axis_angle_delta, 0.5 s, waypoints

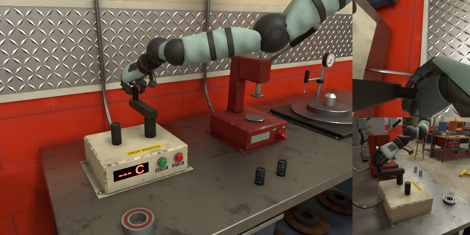R 455 -562 1115, -43 -53 -73, 77 -64 0, 20, tips 18 34 123, 23 70 127, 5 68 127, -12 59 122, -31 60 109. Camera 826 333 1367, -48 -80 -35, -86 51 1

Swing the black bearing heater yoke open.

position: 0.2 0.5 0.9; rotation: 0.46 0.89 -0.03 0.2; gripper: 3.9; thumb: -0.3 -1.6 0.2; index: 0.0 0.5 -0.2; middle: 0.0 0.7 -0.1; ring: -0.2 1.6 0.0; little: -0.3 1.5 0.0
